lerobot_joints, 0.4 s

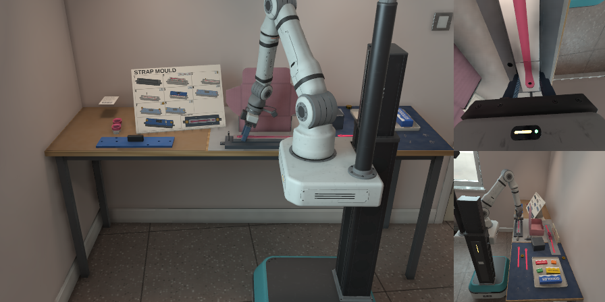R joints 64 35 132 77 18 40, 299 -340 38, 33 0 -95, -1 100 0, 40. Torso joints 490. Base. Camera 316 1377 839, 3 -89 -45, -100 -3 -1
{"j1.pos": 63.9, "j2.pos": 35.4, "j3.pos": 132.1, "j4.pos": 77.0, "j5.pos": 17.5, "j6.pos": 40.4, "grip.pos": 36, "t1.pos": 489.6, "forward.pos": 0.0, "left.pos": 0.0, "turn_left.pos": 0.0}

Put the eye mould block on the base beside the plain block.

{"j1.pos": 63.9, "j2.pos": 35.4, "j3.pos": 132.1, "j4.pos": 77.0, "j5.pos": 17.5, "j6.pos": 40.4, "grip.pos": 46, "t1.pos": 489.6, "forward.pos": -0.1, "left.pos": 0.0, "turn_left.pos": 0.0}
